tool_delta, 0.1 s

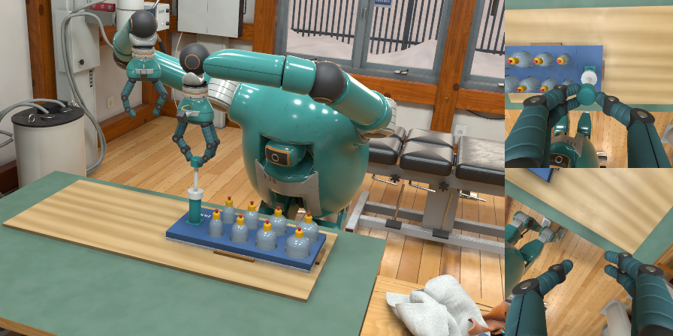R -272 445 1530, 0 100 0, -97 0 -23, 46, tips 0 -32 145, 12 30 146, -12 31 147. L -108 483 1296, 3 100 -1, -92 3 39, 19, tips 0 17 143, 12 -19 145, -12 -19 145. Base. Camera 690, 2 36 93, 100 -6 0

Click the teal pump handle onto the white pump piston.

R500500500500500500501t500500500i500500500m500500500 L500500508500500500485t500471484i500525489m500526488 B500500500
